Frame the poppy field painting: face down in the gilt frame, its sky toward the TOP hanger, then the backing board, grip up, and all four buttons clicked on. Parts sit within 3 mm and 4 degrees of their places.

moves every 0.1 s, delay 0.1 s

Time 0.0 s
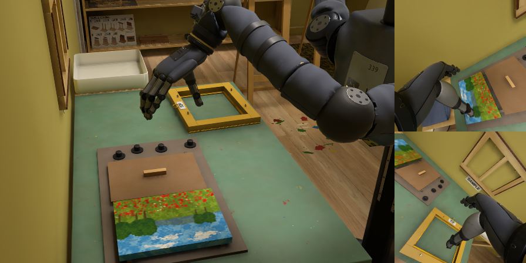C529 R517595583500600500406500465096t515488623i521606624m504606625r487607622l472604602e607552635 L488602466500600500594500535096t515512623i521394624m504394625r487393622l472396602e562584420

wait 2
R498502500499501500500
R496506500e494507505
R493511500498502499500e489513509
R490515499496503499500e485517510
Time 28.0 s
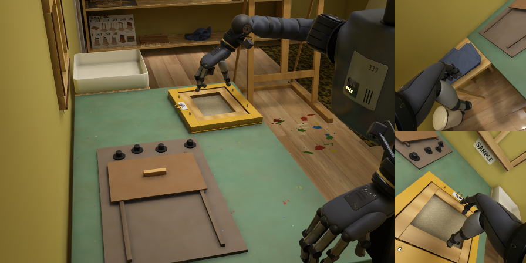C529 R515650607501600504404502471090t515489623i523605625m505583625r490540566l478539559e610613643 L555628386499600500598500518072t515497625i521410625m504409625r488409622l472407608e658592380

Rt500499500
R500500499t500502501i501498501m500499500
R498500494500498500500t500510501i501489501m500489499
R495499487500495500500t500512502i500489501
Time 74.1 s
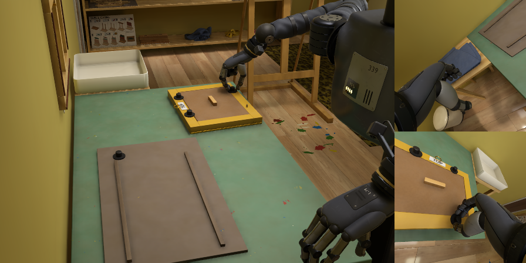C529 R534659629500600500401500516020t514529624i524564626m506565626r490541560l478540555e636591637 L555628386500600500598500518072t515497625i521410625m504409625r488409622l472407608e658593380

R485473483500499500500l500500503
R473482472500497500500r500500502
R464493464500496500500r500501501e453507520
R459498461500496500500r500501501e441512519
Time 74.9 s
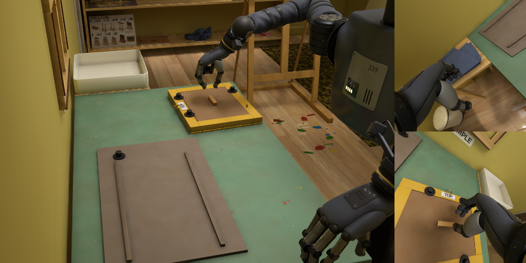C529 R510648605500600500400500508021t515529624i524565626m506565626r490540565l478539559e602592647 L555628386500600500598500518072t515497625i521410625m504409625r488409622l472407608e658592380

R461500460500497501500
R462500459500496501500
R463500457500496500500
R464501457500496500500
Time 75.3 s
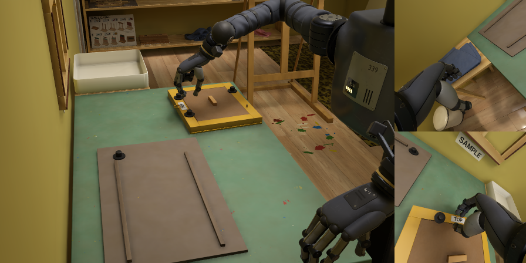C529 R493648587500600500400500502021t515529624i524565626m506565626r490540566l478539559e575593645 L555628386500600500598500518072t515497625i521410625m504409625r488409622l472407608e658592380

R464502457500496501500
R465502456500496501500e449501472
R466503455500496500500e451499468
R466503455500495501500e456499466
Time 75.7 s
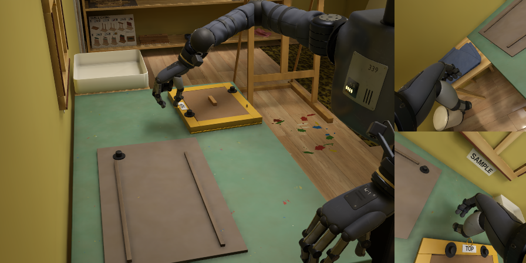C529 R477649569500600500400500496021t515529624i524565626m506565626r490540566l478539559e551594634 L555628386500600500598500518072t515497625i521410625m504409625r488409622l472407608e658592380

R467504455500495501500
R468504454500496501500
R469505454500496500500
R469506454500496500500
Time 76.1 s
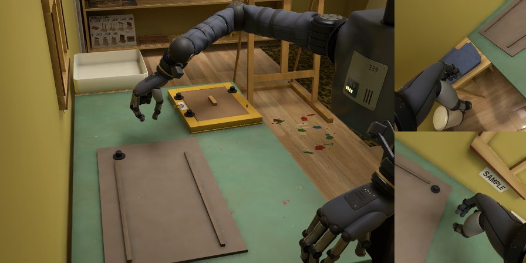C529 R463651549500600500401500490021t515529624i524565626m506565626r490540566l478539559e533594618 L555628386500600500598500518072t515497625i521410625m504409625r488409622l472407608e658592380

R469506454500496501500
R471506458499496501500e478503458
R476508465499496501500e483501463
R485512480e490504476
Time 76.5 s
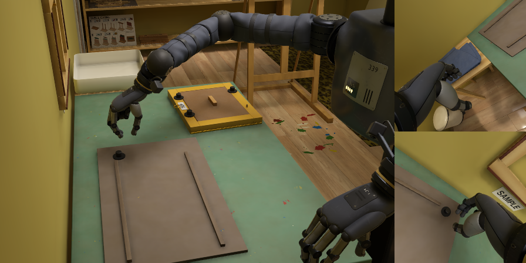C529 R449653529500600500401500484021t515529624i524565626m506565626r490540566l478539559e521596599 L555628385500600500598500518072t515497625i521410625m504409625r488409622l472407608e658592380

R494515493e496508489
R499510500
hold
R501501501
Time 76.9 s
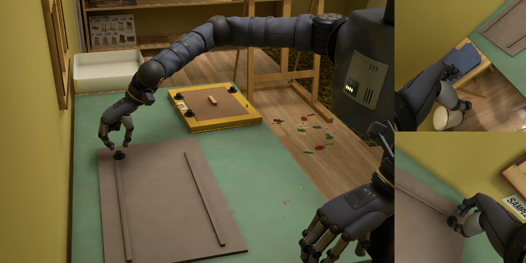C529 R445658524500600500402500482021t515529624i524565626m506565626r490540566l478539559e518598593 L555628385500600500598500518072t515497625i521410625m504409625r488409622l472407608e658592380

hold
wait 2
R500500501
R500500501
hold
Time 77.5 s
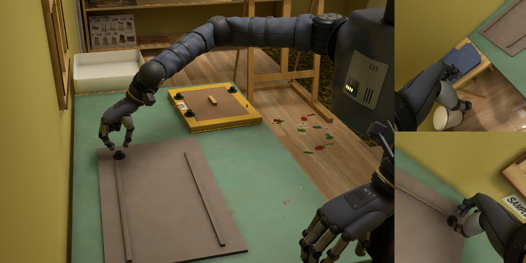C529 R445659524499600500402499482021t515529624i524565626m506565626r490540566l478539559e518598593 L555628386500600500598500518072t515497625i521410625m504409625r488409622l472407608e658592380

hold
R500506501
R500513501 L500500500
R499516500
R499514500
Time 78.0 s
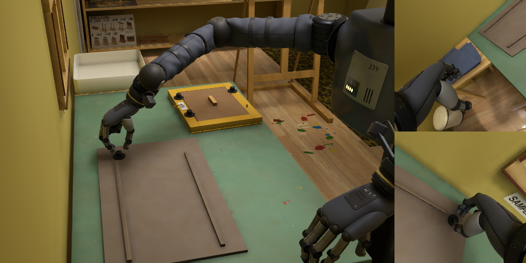C529 R446661524500600500402500482021t515529624i524565626m506565626r490540566l478539559e518600593 L556628385500600500598500518072t515497625i521410625m504409625r488409622l472407608e658592380

R500509500
hold
hold
Rt500504500i500495500m500496500
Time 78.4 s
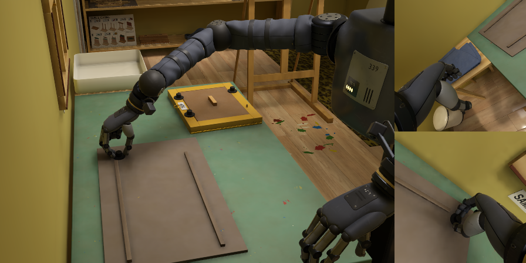C529 R445665524499600500402499482021t515529624i524565626m506565625r490540566l478539559e518602592 L555628385500600500598500518072t515497625i521410625m504409625r488409622l472407608e658592380

Rt500505500m500495500
Rt500505500i500494500
Rt500500499i500499500m500495500
Rt500500499m500495500
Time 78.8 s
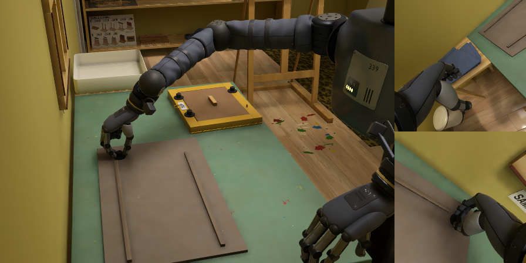C529 R445665524499600500402499482015t515531625i524562626m506560625r490540566l478539559e518602592 L556628385500600500598500518072t515497625i521410625m504409625r488409622l472407608e658592380

Rt500502500i500497499m501500500
Rt501510498i499494498m500498498r500500499l501500499
Rt501517495i499491497m500496497r500500497l501500497
hold
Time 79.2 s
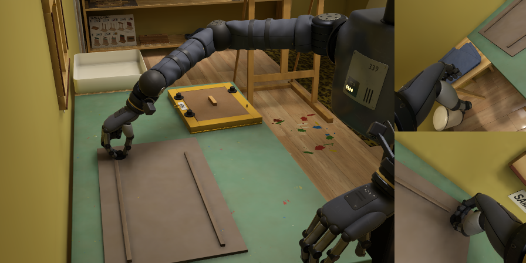C529 R445665524499600500402499482014t515530625i524561626m506558625r490540566l478539559e518602592 L555628385500600500598500518072t515497625i521410625m504409625r488409622l472407608e658592380

Rr500500497
Rr500500497l501501497
hold
Rr500500497
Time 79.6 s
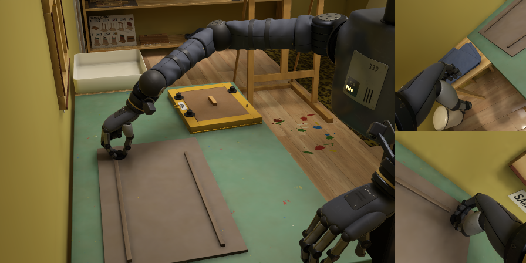C529 R445665524499600500402499482013t514532624i525561626m506558624r490540561l479540555e518602592 L555628385500600500598500518072t515497625i521410625m504409625r488409622l472407608e658592380

Rr500501497l500500498
hold
hold
R500501499r500501498l500501498
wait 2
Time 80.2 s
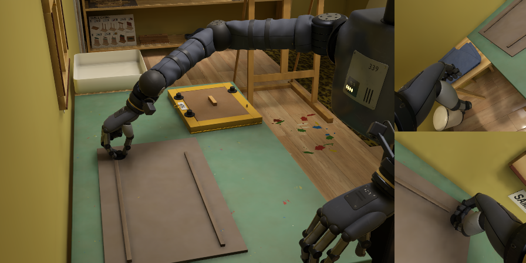C529 R445665524499600500402499482013t514532624i525561626m506558624r490541557l479540552e518602592 L556628385500600500598500518072t515497625i521410625m504409625r488409622l472407608e658592380

Rt503517495i497490497m500494498r499501499l500501499
Rt503516495m500495498
Rt503519494i497489496m499494497r499502499e500504500
Rt503521493i498487496m499493497e502514501
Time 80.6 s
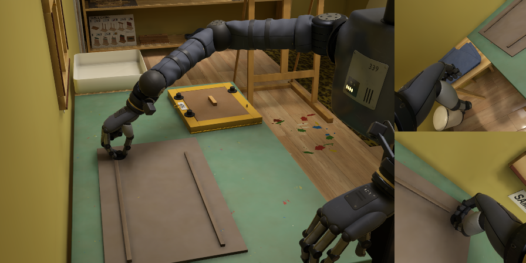C529 R445665524499600500402499482013t514532624i524562626m506558625r490542556l478542551e518602592 L556628385500600500598500518072t515497625i521410625m504409625r488409622l472407608e658592380

Re503522500
Rm500493497e504524499
R500501500e505526498
Re505525497
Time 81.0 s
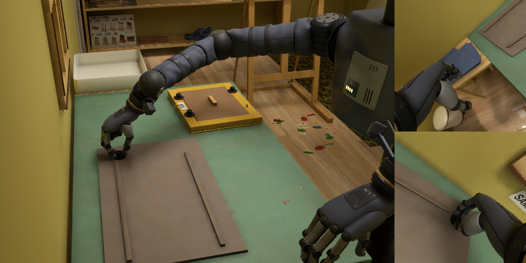C529 R445665524499600500402499482012t513532624i525561626m506558624r490543556l478542551e519609592 L555628386500600500598500518072t515497625i521410625m504409625r488409622l472407608e658592380

Re506525496
Re506525494
Re507526492
Re507525490
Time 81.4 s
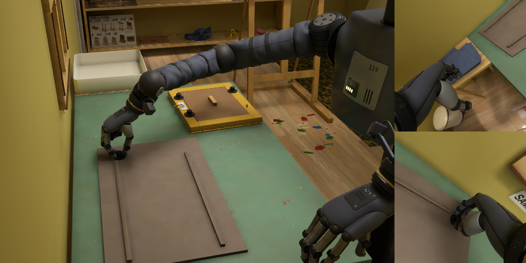C529 R445665524499600500402499482012t513532624i525561626m506558624r490543556l478542551e522620591 L556628385500600500598500518072t515497625i521410625m504409625r488409622l472407608e658592380

R500500500e507524488
Re508524487
Re508524485
Rt503518494i497489496m500495497e508523483
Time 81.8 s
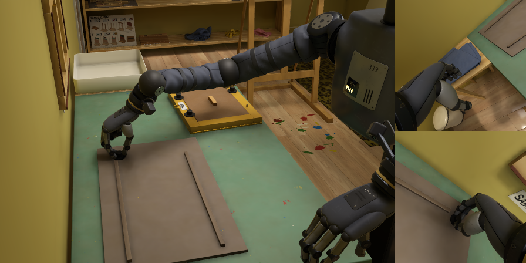C529 R445665524500600500402500482012t513532624i525561626m506558624r490543556l478542551e525630586 L555628385500600500598500518072t515497625i521410625m504409625r488409622l472407608e658592380

Rt503516495i497490497m500495498e509521482
Rt503518494i497489496e508518482
Rt503520493i497488496m500493497
R500501500t503517494i497489496m500495497
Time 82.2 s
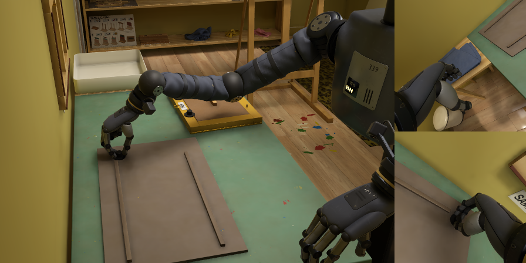C529 R445665524500600500402500482012t514532624i525561626m506558624r490543556l478542551e529639579 L556628385500600500598500518072t515497625i521410625m504409625r488409622l472407608e658592380

Rt503515496i497491497m500496498
Rt503515495
Rt502518494i498489496m499495498
R500498501t502520493i498488495m499494497
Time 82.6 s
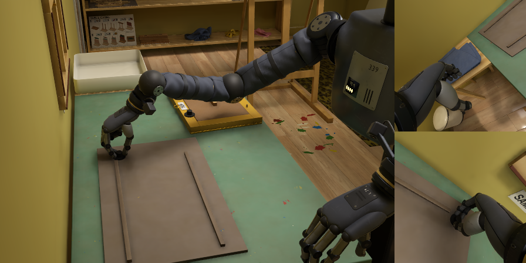C529 R445665524499600500402499482013t515532624i524562626m506558624r490543556l478542551e529640578 L556628385500600500598500518072t515497625i521410625m504409625r488409622l472407608e658592380

R500491501t502521493i497487496m499493497
R502481502t502517494i497489496m500495498
R508472507500498500500t502515496i498490497m500496499
R518470515500497500500
